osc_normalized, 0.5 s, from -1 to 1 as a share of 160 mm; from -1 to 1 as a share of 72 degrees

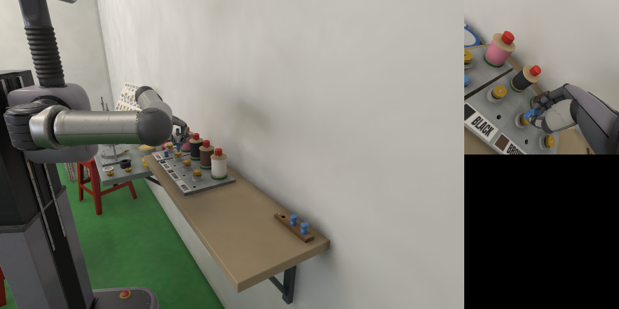R 363 151 116, 0 0 -100, 92 39 0, 10, tips 13 26 104, 20 49 106, 4 49 106, -9 36 47. Base. Camera 491 -835 462, 7 92 -38, 100 -7 -1

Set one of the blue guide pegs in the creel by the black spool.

[-0.055, 0.052, -0.256, -0.002, -0.001, 0.015, 1.00, -0.010, -0.029, 0.012, 0.002, 0.009, 0.003, 0.000, 0.000, 0.000, 0.000, 0.000, 0.000, 0.000, 0.000, 0.000]
